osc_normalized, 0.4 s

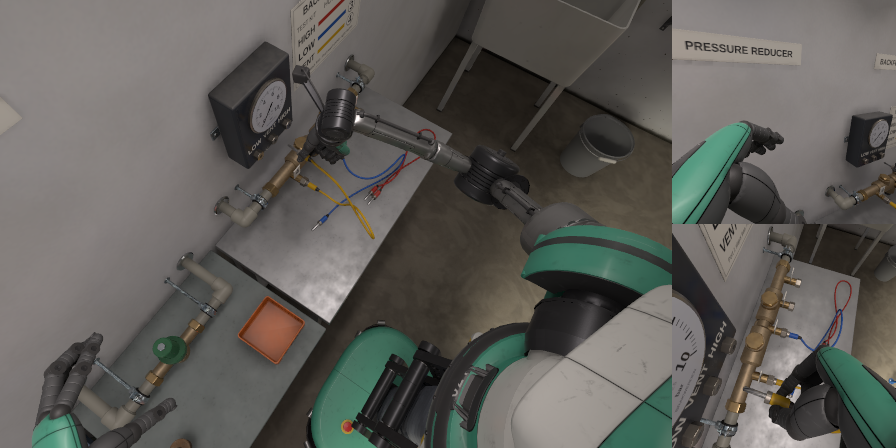R 546 -264 290, 39 41 -83, -11 -87 -48, 1, tips 16 35 124, 16 57 125, 7 45 63, -10 43 56, -22 42 51. L 458 224 488, 21 -73 -65, -91 9 -40, 96, tips 15 12 123, 21 -106 124, 4 -106 125, -13 -107 122, -28 -104 102. Base. Camera 273 119 990, 17 -37 -91, -83 -55 7

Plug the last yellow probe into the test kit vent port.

[0.116, 0.021, 0.005, 0.009, -0.192, 0.081, 1.00, 0.000, 0.000, 0.000, 0.000, 0.000, 0.000, 0.000, 0.000, 0.000, 0.000, 0.000, 0.000, 0.000, 0.000, 0.000, 0.000, 0.000, 0.000, 0.000, 0.000, 0.000, -1.00, 0.000, 0.000, 0.000, 0.000, 0.000, 0.000, 0.000, 0.000, 0.000, 0.000, 0.000, 0.000, 0.000, 0.000, 0.000, 0.000, 0.000, 0.000]
